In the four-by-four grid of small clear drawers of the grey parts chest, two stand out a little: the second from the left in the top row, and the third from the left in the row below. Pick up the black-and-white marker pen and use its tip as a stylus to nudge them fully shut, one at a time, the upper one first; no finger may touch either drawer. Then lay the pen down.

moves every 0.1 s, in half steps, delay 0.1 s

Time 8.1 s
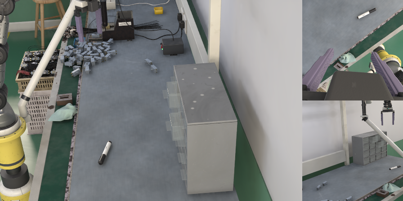C532 R439681656500600500435500424080e371640643

hold
R500506498500502500500
R501514496500506500500
R504538487500514500500
R507570477500526500500
R508600469498536498500
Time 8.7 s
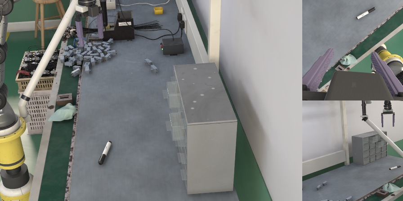C532 R440690653500600500427500432080e369640642

R509620464498542498500
R509628460498546498500
R511630460498546498500
R511630460498546498500
R511630460498546498500
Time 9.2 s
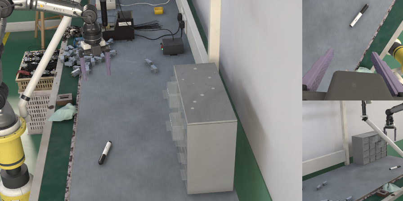C532 R442721644500600498407500464080e371641640

R511628460498546498500
R509630460498544498500
R509628464498542498500
R508626469498538500500
R507612475498528500500
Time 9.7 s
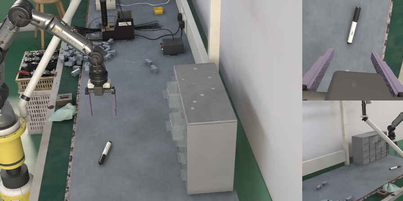C532 R445760632499600496400499509080e390651637

R504590483500518498500
R503560490500510498500
R501532496
R502512500
hold
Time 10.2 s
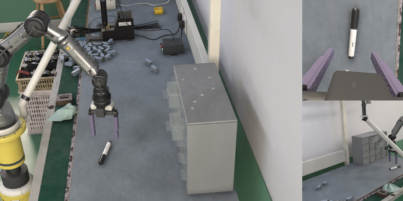C532 R446775630499600496402500518080e398658635

R500500502500500500500
hold
R500500500500500500482
R500508498
R500518498500500500472
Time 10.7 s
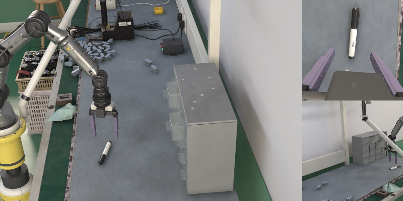C532 R446775630499600496402500518069e398658635

R500534498
R502552498500500500487
R502556498
R500548498
R500534498
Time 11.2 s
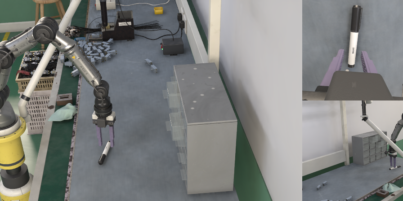C532 R446787629499600496402500518036e404664635

R500520498
R500508500
hold
hold
R500500500500500500464
hold
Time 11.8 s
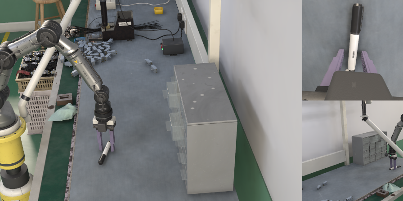C532 R446791629499600496402500518036e407667634

hold
hold
hold
hold
R500490500
R500478500
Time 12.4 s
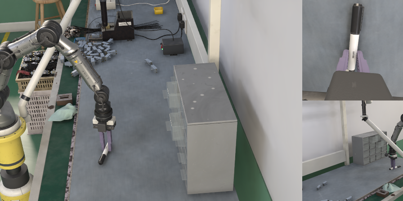C532 R446790629499600496402500518016e407666634

R504448499500494500500
R510420497500482500500
R525398494500456500500
R541388490500432500500
R551384489500414500500
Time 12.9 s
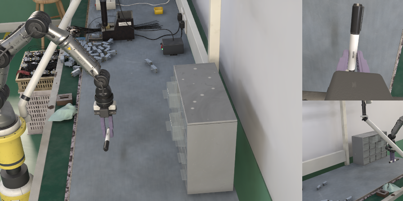C532 R451768628501600496401501487016e397656634

R557382488500402500500
R559386486498398502500
R559392488498398502500
R559410488500398500500
R557432488500400500500
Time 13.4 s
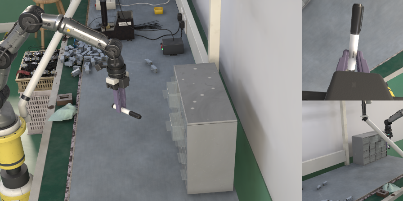C532 R467738625504600498452500412016e396653633

R549460489500412500500
R539480493500430500500
R525494494500454500500
R514500498500476500500
R506500499
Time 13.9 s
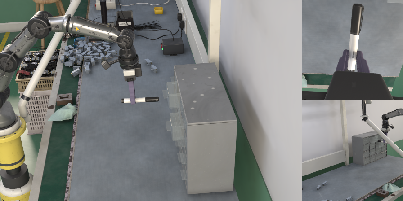C532 R476732623503600500505500400016e402657631

R502500500500498498500
hold
hold
R504500499
R512500500
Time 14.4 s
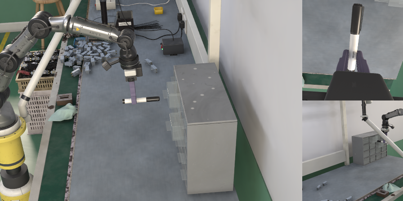C532 R477732623504600500507500400016e403657631

R529500502
R543502502
R551502501
R553500503
R547500504
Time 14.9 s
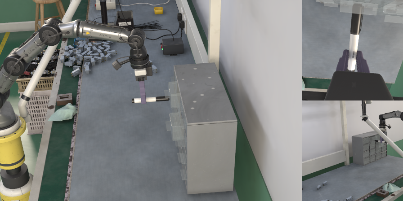C532 R487732623504600500507500400016e410664631

R537500503
R522500501
R512500500
hold
hold
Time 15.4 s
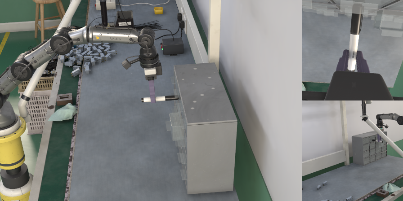C532 R494732624504600500507500400016e419673631

R486500498
R465500497
R440504488
R424514476
R439532454
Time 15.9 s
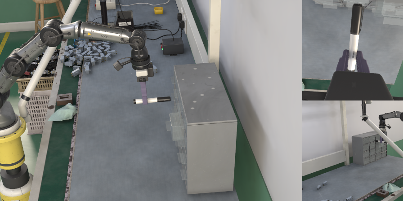C532 R484733622505600500507500400016e411665631

R465550434
R487558421
R499558421
R507550434
R514536454
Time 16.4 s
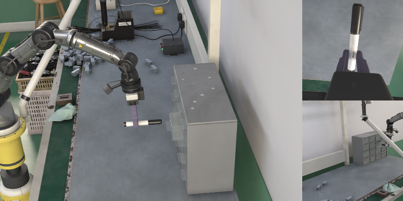C532 R478747603504600501507501400016e407663622

R529518476
R542506494500500498500
R551500501
R553500503
R547500504
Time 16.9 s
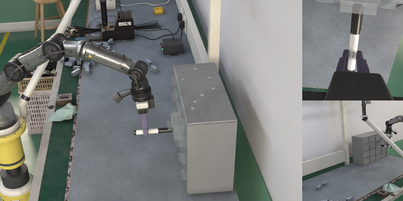C532 R488750599505600501507500400016e415672618

R539500505
R525500503
R512500500
hold
hold
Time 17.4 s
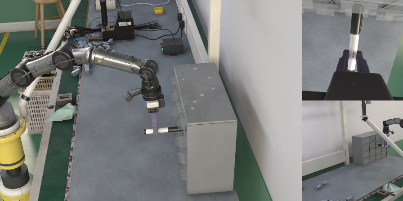C532 R496750600505600501507500400016e422681618

hold
R490500499
R475504497
R461522497
R449542497
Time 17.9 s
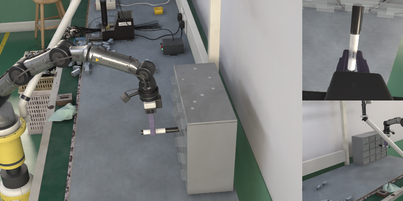C532 R492751599505600501507500400016e420679618

R447570497
R453590496
R469600498
R486598498
R496590499
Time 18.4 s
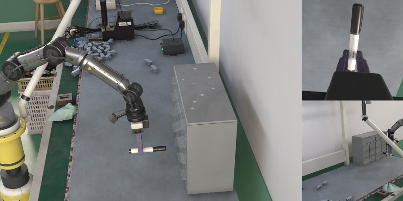C532 R481776599505600501507500400016e417677617

R500578500
R502558500
R500540500
R500522500
R500510500
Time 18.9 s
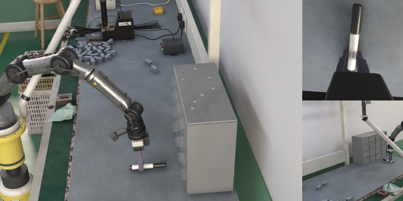C532 R481790599505600501507500400016e421684615

hold
hold
hold
R500500500500500498524
hold
R500500500
